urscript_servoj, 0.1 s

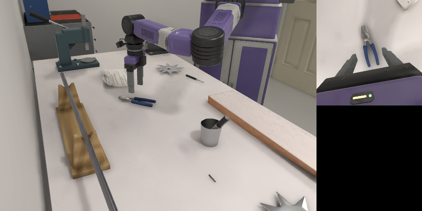R joints -3 77 92 122 -78 -95 -28, 555 -333 79, 0 0 -100, -100 0 0, 80. Torso joints 385. Camera 1510 118 541, -83 -30 -47, -35 94 1
servoj([-0.0563, 1.3504, 1.6092, 2.1293, -1.3624, -1.6520, -0.4970])
rq_move(69)
set_torso([0.385])

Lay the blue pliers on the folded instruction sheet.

servoj([-0.0522, 1.3506, 1.6113, 2.1271, -1.3622, -1.6539, -0.4974])
